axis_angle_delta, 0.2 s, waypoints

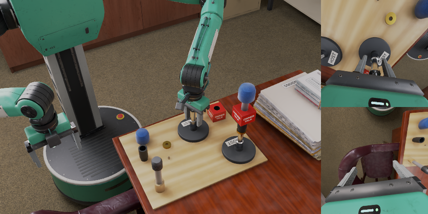R 651 -225 247, 0 0 -100, 0 100 0, 110. L 614 265 72, 0 0 -100, -96 -28 0, 46. Camera 1372 -248 1036, -64 32 -70, 50 86 -6

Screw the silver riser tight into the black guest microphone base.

right position: 0.0 0.0 0.0
left position: 0.0 0.0 -0.1; rotation: -0.06 0.29 -0.95 0.1; gripper: 1.2
